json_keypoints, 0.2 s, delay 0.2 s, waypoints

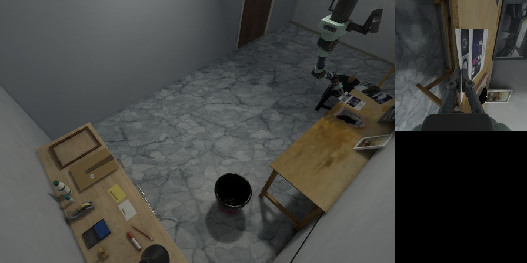R 272 373 676, 82 2 -57, 57 1 82, 1. Base. Camera 632 -1898 2248, -48 38 -79, 63 78 -1
{"arm": {"points": [173.4, 370.1, 745.2, 265.6, 372.4, 667.6, 277.9, 372.6, 685.2]}, "base": [0.0, 0.0, 0.000]}

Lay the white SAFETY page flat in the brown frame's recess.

{"arm": {"points": [173.4, 370.6, 749.1, 265.9, 372.4, 672.0, 277.6, 372.6, 688.8]}, "base": [-0.1, -0.4, 0.000]}
